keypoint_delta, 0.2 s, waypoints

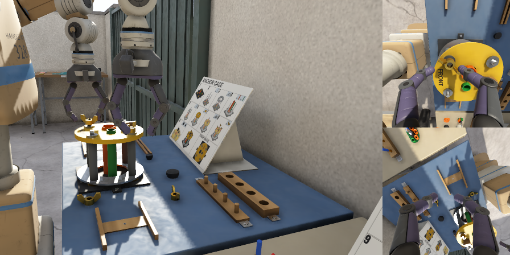R -98 146 574, 0 100 1, -99 0 10, 32, tips 0 -25 146, 0 24 147. L -297 190 865, 0 100 0, 90 0 43, 47, tips 0 32 146, 0 -32 146. Base. Camera 367, 1 24 97, 100 -3 0

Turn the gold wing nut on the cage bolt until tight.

R500500499495500502504500501t500500500i500500500 L489500475505500501496500497t500502500i500500500 B500500500
